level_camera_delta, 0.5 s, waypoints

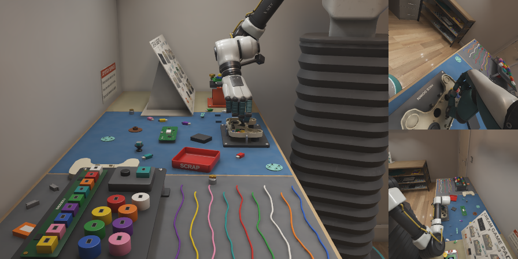R 142 318 1046, 3 100 1, 21 1 -98, 10, tips 17 29 107, 18 63 108, 7 44 69, -10 41 61, -22 40 55. Base. Camera 372, 0 31 95, 100 0 0

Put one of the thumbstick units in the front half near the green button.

R499512500501499496498t500501499i500497499m500500501r500500500l500500500 B500500500
